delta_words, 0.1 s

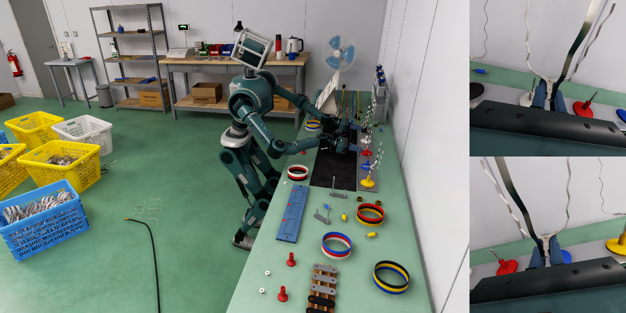R 629 783 1472, 93 14 -34, -35 1 -94, 10. L 722 780 1741, 93 15 -35, -35 -1 -94, 10. Base. Camera 887, -3 47 88, 100 6 0

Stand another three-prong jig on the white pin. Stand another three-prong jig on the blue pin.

R right 2 up 5 near 2 close 10 L right 4 up 4 away 2 close 10 B500500500
